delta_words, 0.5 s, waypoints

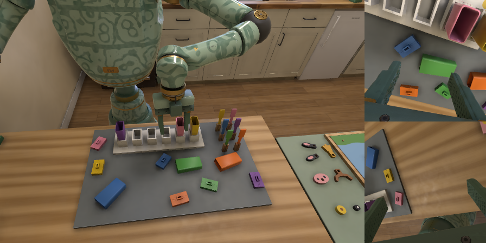R -535 381 416, 38 88 -29, -92 39 -1, 110. L -7 478 432, 3 99 -15, 98 0 22, 66. Base. Camera 626, 3 72 70, 100 -4 0

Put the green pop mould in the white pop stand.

R near 1 tipaway 0 L near 18 tipaway 20 cw 32 tipright 1 B500500500
